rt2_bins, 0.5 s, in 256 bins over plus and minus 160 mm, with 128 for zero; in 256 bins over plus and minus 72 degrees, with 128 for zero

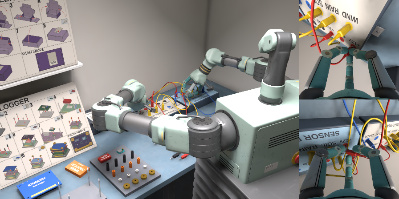R 704 -150 74, 21 46 -86, 20 85 50, 23, tips 0 -20 146, 16 9 146, -18 9 146. L 691 129 73, 57 -34 -75, -63 41 -66, 5, tips 0 8 144, 11 -4 145, -11 -4 145. Base. Camera -603 701 910, 78 -38 -49, -44 -90 0

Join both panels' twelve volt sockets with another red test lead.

0 130 133 132 114 130 136 213 128 128 128 129 129 128 129 128 129 128 128 128 128 128 128 255 128 128 128 128 128 128 128 128 128 128 128 128
